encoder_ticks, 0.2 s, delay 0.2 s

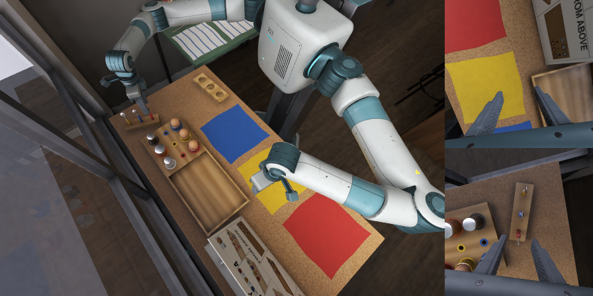R joints 81 34 -75 89 82 -100 69, 668 -204 128, 0 0 -100, -26 -96 0, 53. L joints 92 74 -83 130 -84 95 -33, 436 379 166, 0 -1 -100, 100 1 0, 66. Torso joints 666. Base. Camera 658 467 892, -22 -37 -91, -86 52 -1
2975,2433,1196,3061,2986,908,2831,53,3090,2888,1098,3529,1087,3133,1673,66,666,0,0,2048

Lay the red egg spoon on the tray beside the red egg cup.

2918,2435,1181,3059,2937,961,2824,47,3090,2889,1098,3529,1087,3133,1673,66,666,0,0,2048
